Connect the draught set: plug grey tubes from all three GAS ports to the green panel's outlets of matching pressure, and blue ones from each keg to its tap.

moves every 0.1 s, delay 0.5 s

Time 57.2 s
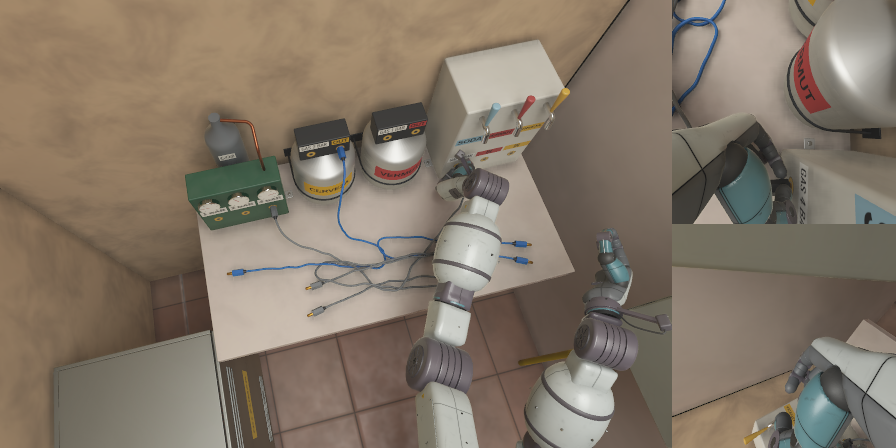C569 R641722334490475596563573526017t524532633i525585636m509554593e602788190 L587793409535551579558422524004t524462635i527431636m509444579e553755265

L501500496501501500500t499501500
L501500497t500502500i500498500
L503501496500504500500t500504500i500497500
L506505494500507501500t500505499i499492499m500501503
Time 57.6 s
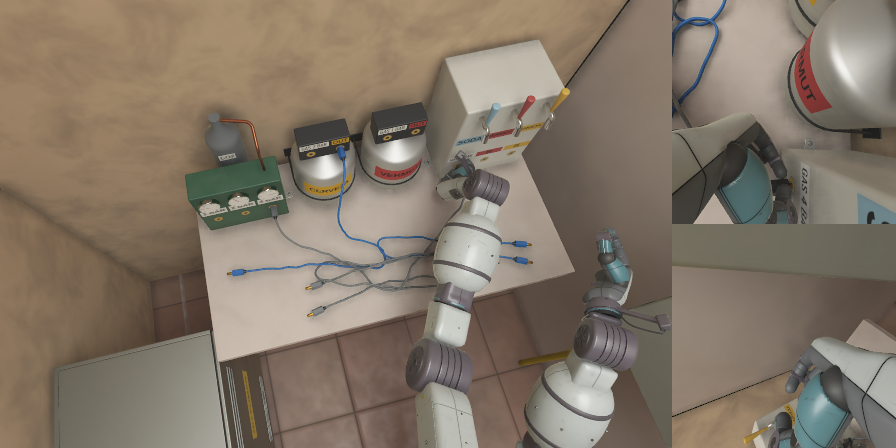C569 R641722334490475596563573526017t524532633i525585636m509554593e602788190 L587793408535550579559422523004t525462635i527431636m509444579e553756264

L506506492499508501500i498490499m500501508
L506505492499508501500t500500499i499493499m500502509
L504502495t500498499m500501509
L502502498500502500500t500496499m500500506
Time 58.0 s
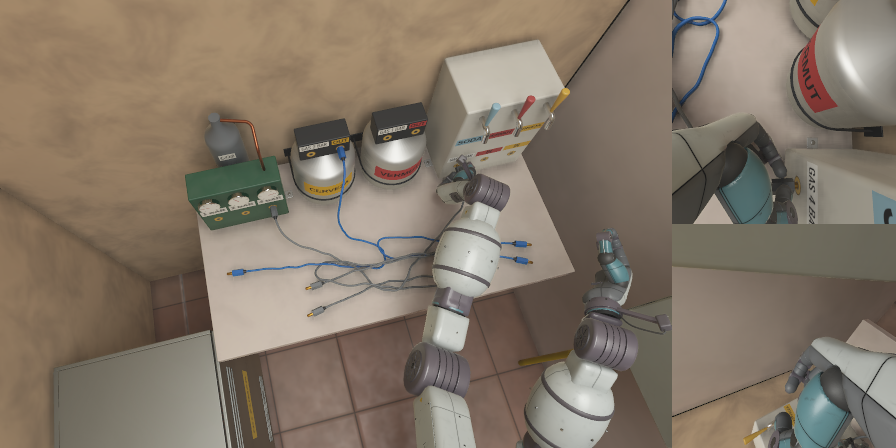C569 R641722334490475596563573526017t524532633i525585636m509554593e602788190 L588794406536549579559422522006t524463635i527430636m509444579e552758262

Lm500499504
Lm499499503
Lm499499503
Li500502500
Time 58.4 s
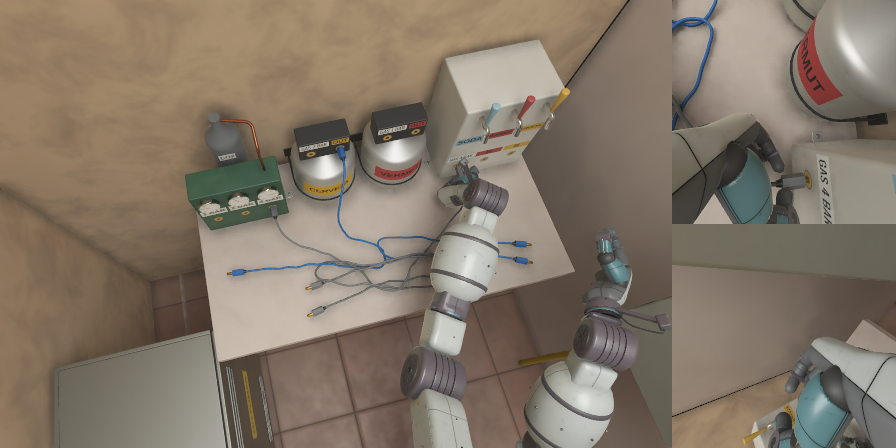C569 R641722334490475596563573526017t524532633i525585636m509554593e602788190 L590796403543551575562423516014t524467634i526420635m509446586e550761260

Lt500496500i500505500m500500501
hold
Li501505500
Lt500502500i501505500
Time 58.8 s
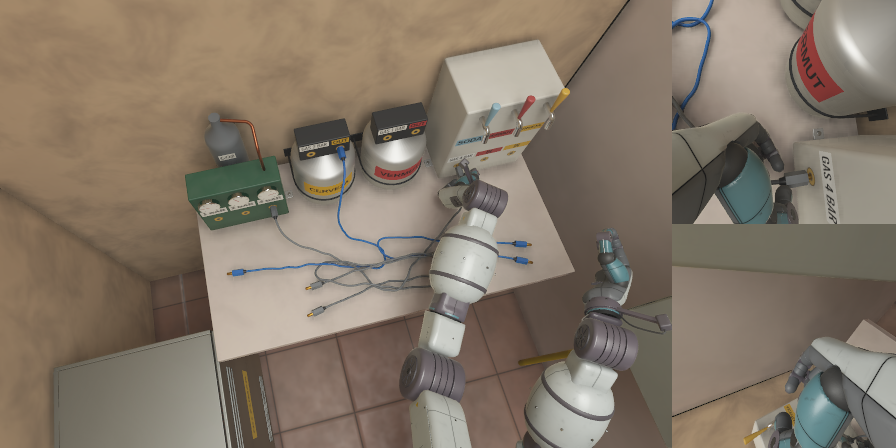C569 R641722334490475596563573526017t524532633i525585636m509554593e602788190 L591796403544551574562423515011t524464633i526420635m509446592e550761259

Li501505500
Li500505500
Li500505500
Lt500498500i500501500
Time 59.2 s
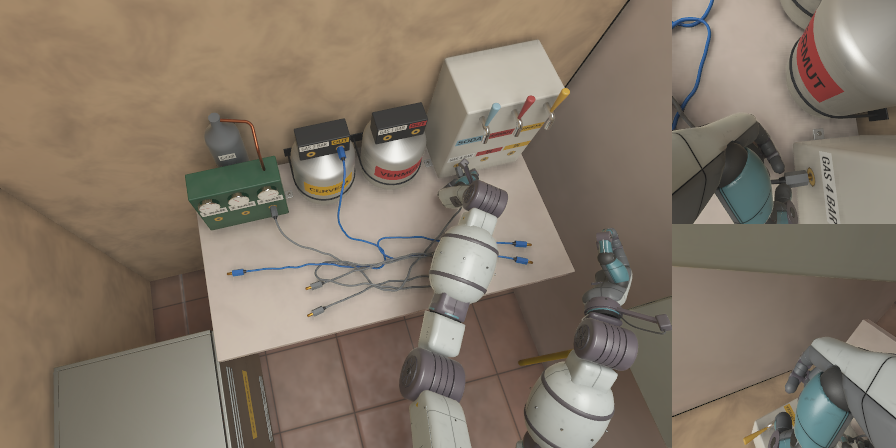C569 R641722334490475596563573526017t524532633i525585636m509554593e602788190 L591796403544551574562423515007t524461633i526424635m508446593e550761259

Lt501490497i501507496m500500498
Lt501486495i502510494m500501496
hold
Lm500500496
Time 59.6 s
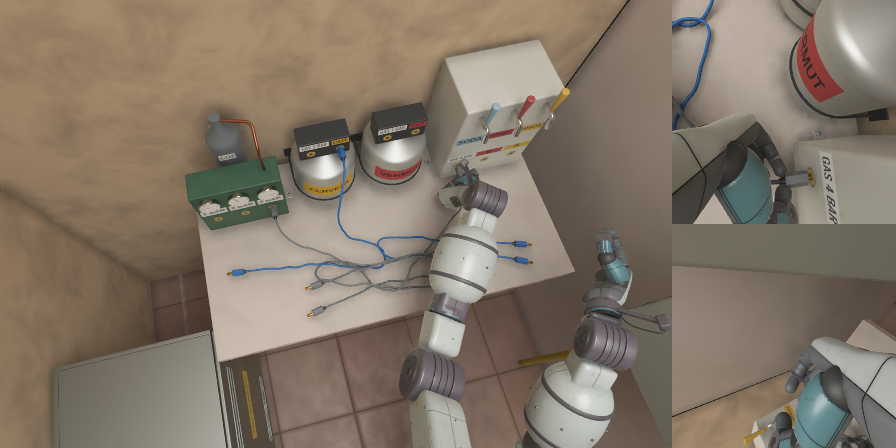C569 R641722334490475596563573526017t524532633i525585636m509554593e602788190 L591796403544551574562423515005t524463633i527430636m508446593e550761259

L500498502t501488495i502511494m500500496
L500496503m500500496
L498495505t502487494i503512493m500500496
L498496507t502485493i503514492m500500496
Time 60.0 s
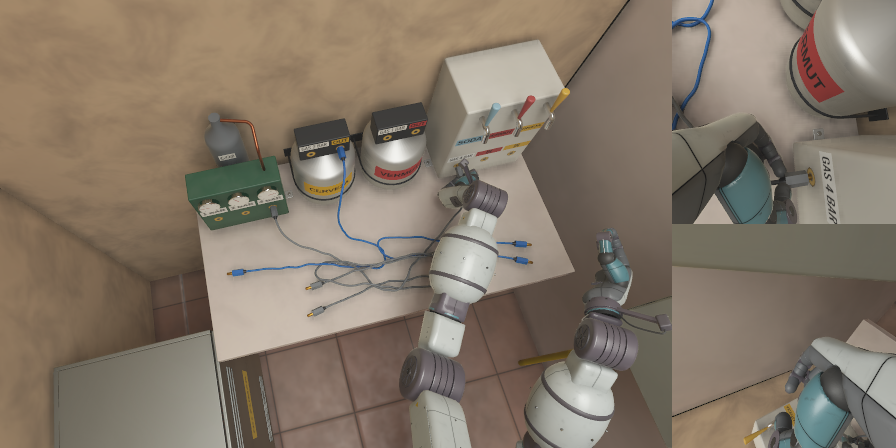C569 R641722334490475596563573526017t524532633i525585636m509554593e602788190 L591796403544551574562423515003t524461633i527431636m508446590e550761259

L499498509t503483492i503516491m500500496
L500500510t503480490i502519488m500500496
L498500510t505478489i503521486m500499497
L497498511t506476488i504523485
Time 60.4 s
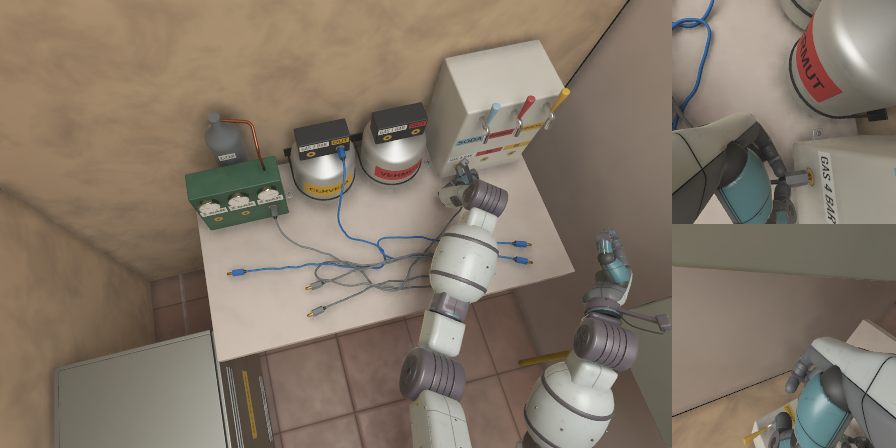C569 R641722334490475596563573526017t524532633i525585636m509554593e602788190 L591796403544551574562423516002t524460633i527430636m508446585e550761260

Lm500498499
L499500509
hold
hold
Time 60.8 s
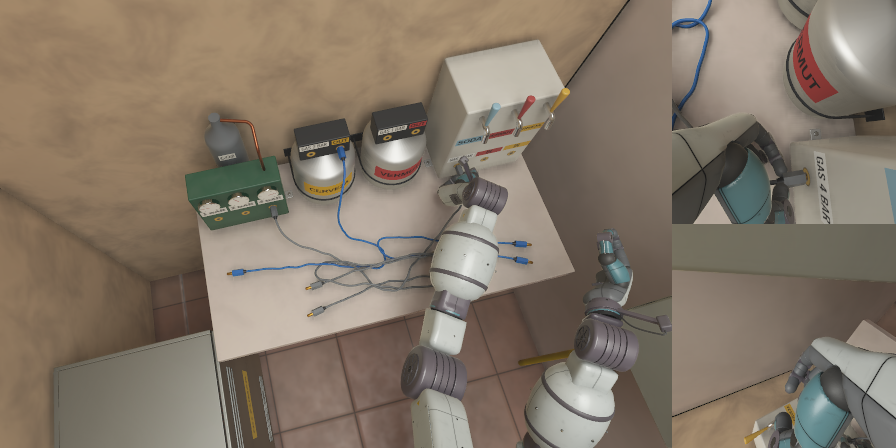C569 R641721334490475596563573526017t524532633i525585636m509554593e602788190 L590795404544551574562423516002t521459633i528430636m508446580e551760261

hold
L500499506
L500500503t506480490i504519488m500500501
L501500499499500500500t505492495i501506494m500501506e497499501
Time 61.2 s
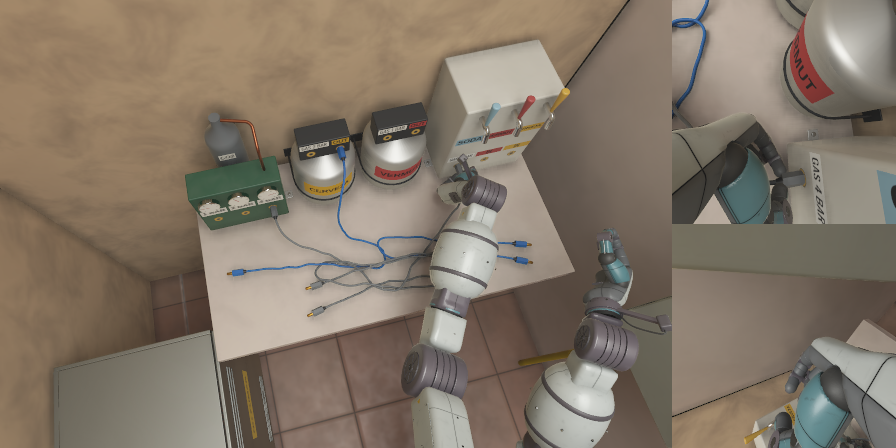C569 R641721334490475596563573526017t524532633i525585636m509554593e602788191 L590795406544551574562423516002t520459633i527430636m508444579e551759262

L502500497t504504501i499491499m500502512
L501500496500501500500t503509502i498486499m500501511
L501500496t503511503i498485500m500502506
Lt502508500i499491500m500499504
L501498500t501502499i500498500m500499505
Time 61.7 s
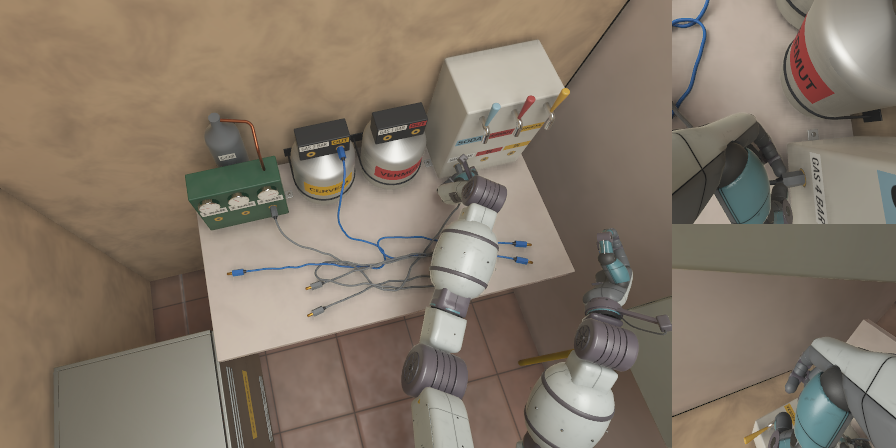C569 R641721334490475596563573526017t524532633i525585636m509554593e602788191 L590795405544550574562423515002t520459633i527430636m508444579e551759261

hold
Lm500499504
hold
hold
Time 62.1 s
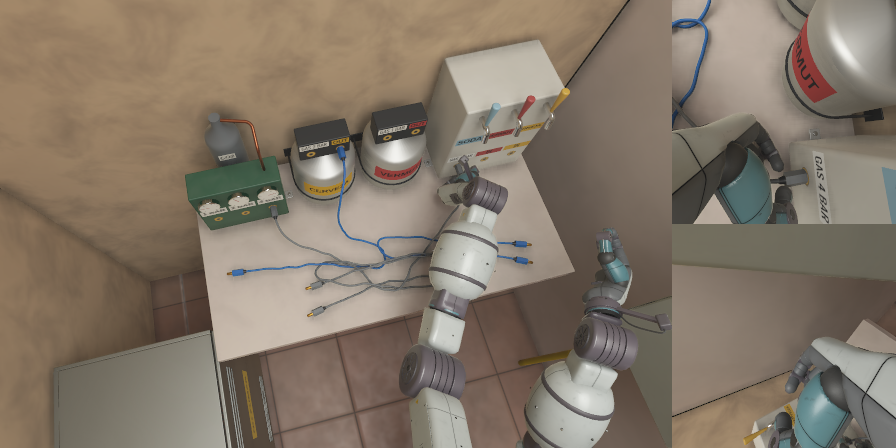C569 R641722334490475596563573526017t524532633i525585636m509554593e602788190 L591795404544551574562423515014t524466635i526417635m508446590e550760261

L497493490m500499501
L493485480501501500500m500499500
L492478477503506502500m500500499
L493473481505511504500m500501498
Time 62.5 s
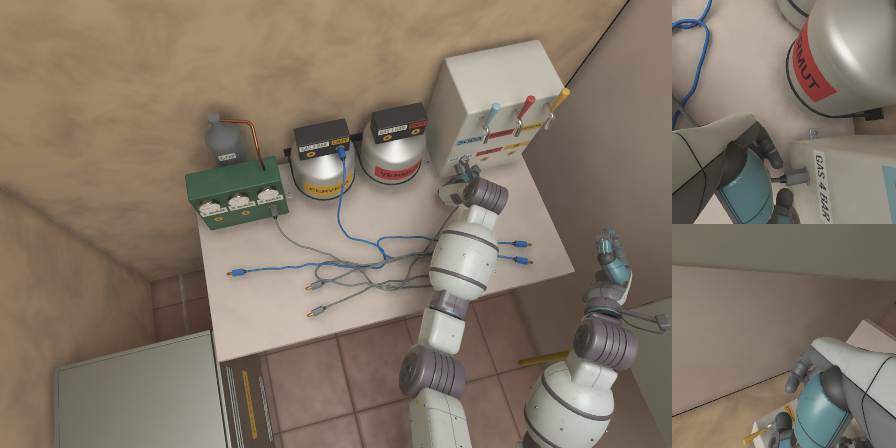C569 R641722334490475596563573526017t524532633i525585636m509554593e602788190 L591795404544551574562423515018t525468634i526415635m509446595e550760261

L496473487506515506500m500501498
L498476491507517506500e472505493
L503480491507518506500e472503494
L506484489508518506500e469501495
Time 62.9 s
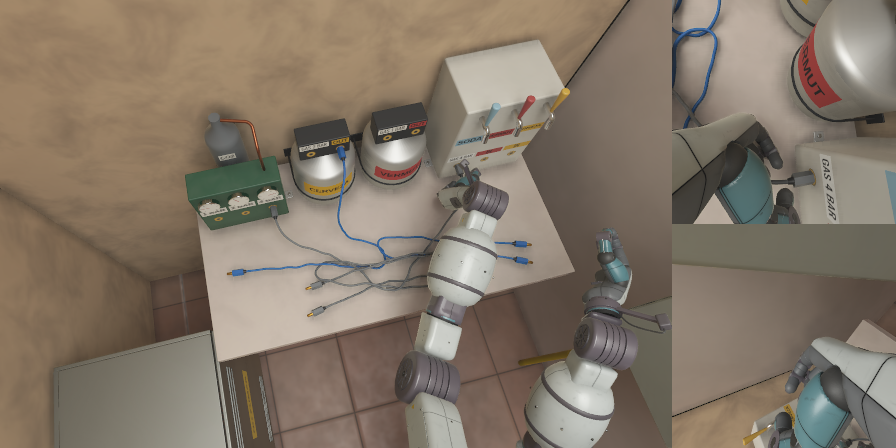C569 R642722334489475596563573526017t524532633i525585636m509554593e602788190 L589791399545551574563423514018t525468634i526415635m509445595e548763258

L509489487508517506500e471502494
L510495486507517506500e474503492
L512499486507518506500
L513500487507518506500
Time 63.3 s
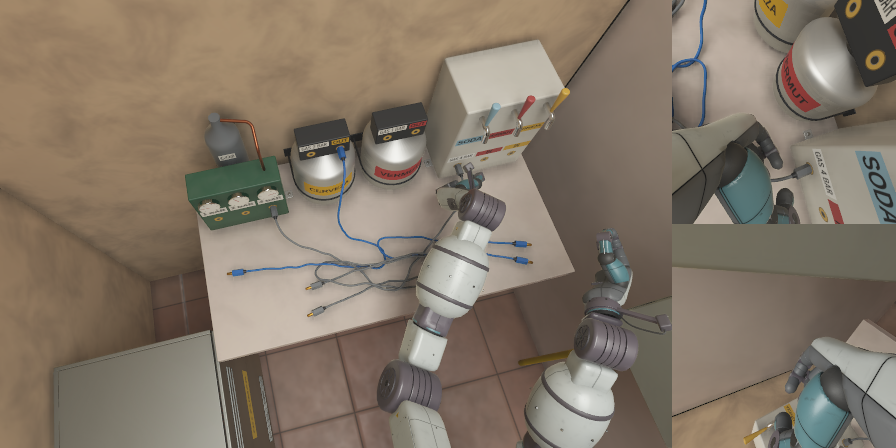C569 R641722334489475596563573526017t524532633i525585636m509554593e602788190 L588781393556548567570429494018t525468634i526415635m509446593e538767254

L512502487508517506500
L512503487508517506500
L511503487507518506500
L512504488507518506500e480497496
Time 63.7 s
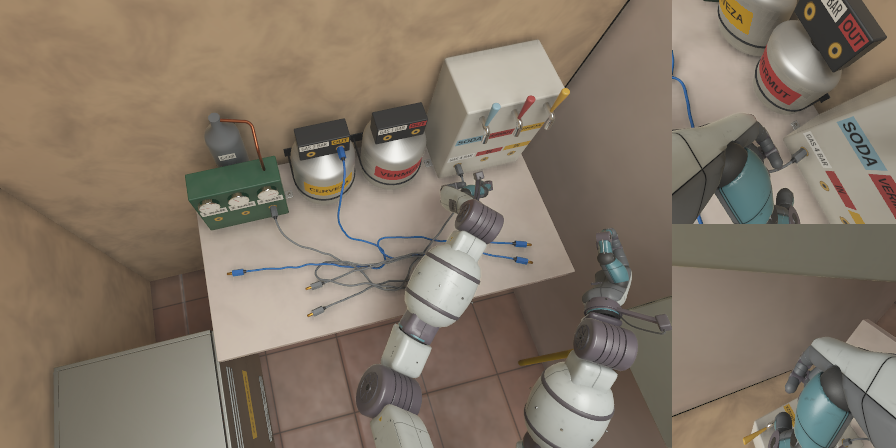C569 R641722334489475596563573526017t524532633i525585636m509554593e602788190 L593777387566548558572437470018t525468634i526415635m509446593e527768251

L512505488507517506500e480496497
L512505488507517506500
L512505489507517506500
L511505489507518506500
